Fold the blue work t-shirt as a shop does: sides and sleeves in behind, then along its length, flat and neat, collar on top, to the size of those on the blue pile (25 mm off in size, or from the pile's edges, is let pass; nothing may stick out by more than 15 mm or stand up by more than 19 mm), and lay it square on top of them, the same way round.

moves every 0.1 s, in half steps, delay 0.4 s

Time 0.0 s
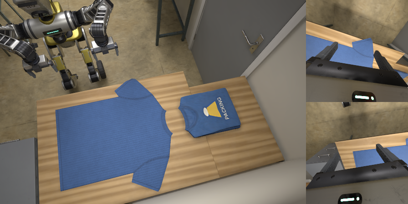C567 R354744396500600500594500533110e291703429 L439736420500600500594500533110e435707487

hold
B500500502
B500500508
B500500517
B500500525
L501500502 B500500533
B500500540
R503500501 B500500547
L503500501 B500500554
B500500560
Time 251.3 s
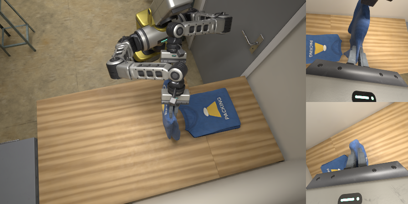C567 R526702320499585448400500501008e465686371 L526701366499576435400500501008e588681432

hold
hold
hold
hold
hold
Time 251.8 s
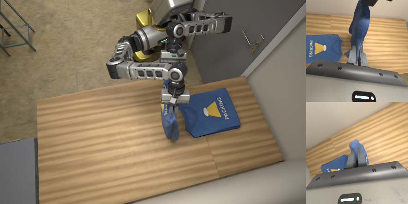C567 R526702320499585448400500501008e465686371 L526701366499576435400500501008e588681432

hold
hold
R500504500499496503500 L496504500501498502500
R501510497499494503500 L490510498499494503500
R501514497499492503500 L487514495499492503500
R501516497500490504500 L488514497500492504500
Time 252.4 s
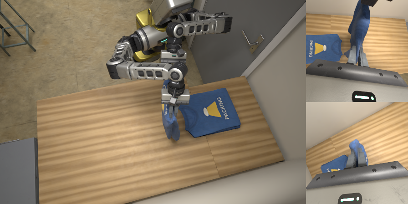C567 R526702320499585448400500501008e465686371 L526701366499576435400500501008e588681432

R503516497500490504500 L489516496498490505500
R505516498500490504500 L489518496498490505500
R505518498500490504500 L490518498500492504500
R505518498497490503500 L491518500500492504500
R508518499497490503500 L493520499500490504500
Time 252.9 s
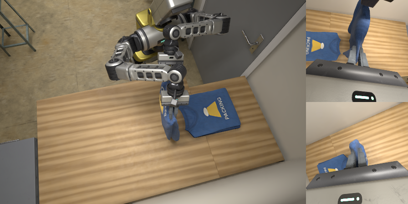C567 R526706319501585447400496492008e463688370 L523705365502576435400496493008e585682431

R506520499499492503500 L495520498499490503500
R508522499501492502500 L497520497499492503500
R509522500501492502500 L497522499499494503500
R510520502 L498522501498496501500
R512522501500498500500 L500522500500496500500
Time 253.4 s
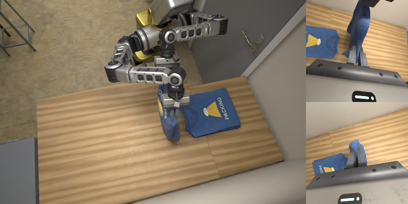C567 R528710319502584446402493484008e462689369 L521710364505576435401493485008e583682430

R514522503499498498500 L504522500501496497500
R514524503499498498500 L510524502
R517524504501498497500 L515524504501500497500
R520522506501498497500 L522522506
R523520507500500496500 L527520506501498497500
